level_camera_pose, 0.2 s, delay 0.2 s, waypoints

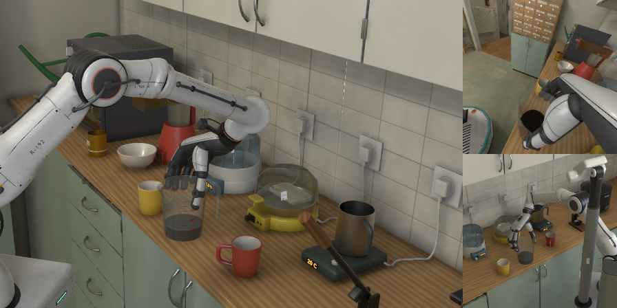R -103 670 1468, -29 94 -18, -54 0 84, 111, tips 21 0 178, 30 132 178, 5 132 178, -18 127 173, -39 129 154. Camera 797, 1 36 93, 100 -3 0
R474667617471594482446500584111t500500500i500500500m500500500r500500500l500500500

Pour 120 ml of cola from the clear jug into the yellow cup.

R475667617469594487458499591096t500525503i499479501m500488500l500501500
